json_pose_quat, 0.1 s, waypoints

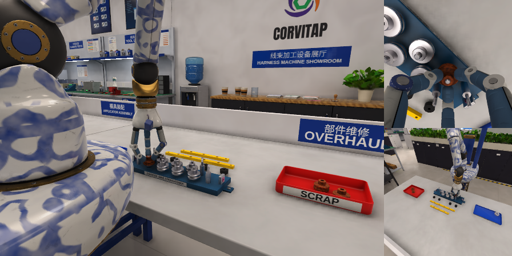R 406 94 873, 0 0 -100, -25 97 0, 20, tips 0 -17 146, 17 9 146, -16 9 146. Base. Camera -94 -361 1111, 84 50 -22, 52 -86 0
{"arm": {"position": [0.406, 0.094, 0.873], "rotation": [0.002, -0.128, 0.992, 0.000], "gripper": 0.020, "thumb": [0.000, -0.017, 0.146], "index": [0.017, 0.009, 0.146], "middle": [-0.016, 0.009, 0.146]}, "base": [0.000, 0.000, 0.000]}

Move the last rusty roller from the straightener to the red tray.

{"arm": {"position": [0.406, 0.094, 0.898], "rotation": [0.001, -0.127, 0.992, 0.000], "gripper": 0.005, "thumb": [0.000, -0.004, 0.139], "index": [-0.001, 0.000, 0.136], "middle": [0.002, -0.001, 0.136]}, "base": [0.000, 0.001, 0.000]}
